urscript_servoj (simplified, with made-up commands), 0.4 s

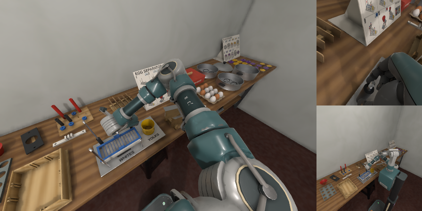R joints 96 26 -124 106 -123 90 -10, 544 -125 71, 31 4 -95, 24 -97 3, 18, tips 15 24 125, 15 70 126, 6 43 73, -10 41 65, -22 40 59. Torso joints 740. Base. Head -35 45. Camera 121 -49 624, 58 -40 -71, -57 -82 0
servoj([1.6714, 0.4454, -2.1721, 1.8478, -2.1469, 1.5781, -0.1710])
rq_move(208)
set_thumb([0.015, 0.024, 0.125])
set_index([0.015, 0.070, 0.126])
set_middle([0.006, 0.043, 0.073])
set_ring([-0.010, 0.041, 0.065])
set_little([-0.022, 0.040, 0.059])
set_torso([0.740])
set_base([0.000, 0.000, 0.0000])
set_head([-0.6106, 0.7865])

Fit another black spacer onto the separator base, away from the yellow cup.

servoj([1.7707, 0.4959, -2.1273, 1.9560, -2.0745, 1.6468, -0.1919])
set_middle([0.006, 0.043, 0.074])
set_ring([-0.010, 0.040, 0.066])
set_little([-0.021, 0.039, 0.059])
set_base([0.000, 0.000, -0.0001])
